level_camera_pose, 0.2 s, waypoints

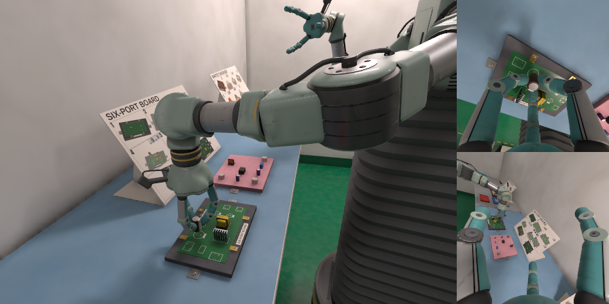R 251 -20 974, -78 7 -62, -62 6 78, 142, tips 0 -82 147, 71 41 147, -71 41 147. L -93 362 428, 0 100 0, -66 0 75, 18, tips 0 18 146, 15 -8 146, -14 -8 147. Base. Camera 420, -2 42 91, 100 6 0
R563495494422507438438506578142t500500500i500500500m500500500 L477590357500600500434500575018t500500500i500500500m500500500 B500500500

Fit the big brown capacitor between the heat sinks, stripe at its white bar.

L477593357500600500434500575002t500495498i496503498m504503498
